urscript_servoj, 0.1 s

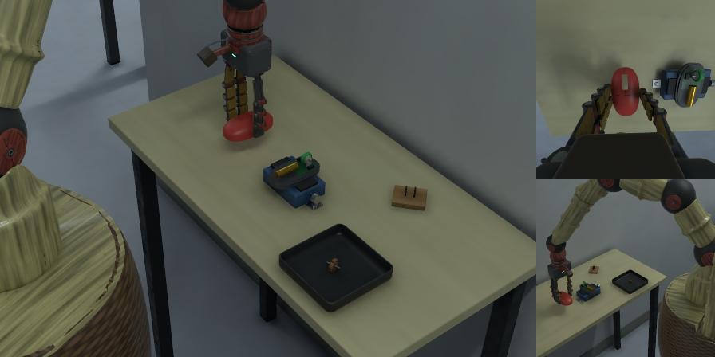R joints -5 37 31 77 0 34 25, 667 54 75, 1 0 -100, -35 -94 0, 56. Torso joints 337. Camera -457 -736 1063, 64 42 -64, 55 -83 0
servoj([-0.0842, 0.6440, 0.5466, 1.3367, -0.0073, 0.5990, 0.4436])
rq_move(148)
set_torso([0.337])

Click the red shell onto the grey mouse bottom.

servoj([-0.0427, 0.5811, 0.5447, 1.3810, -0.0004, 0.6265, 0.3967])
rq_move(155)
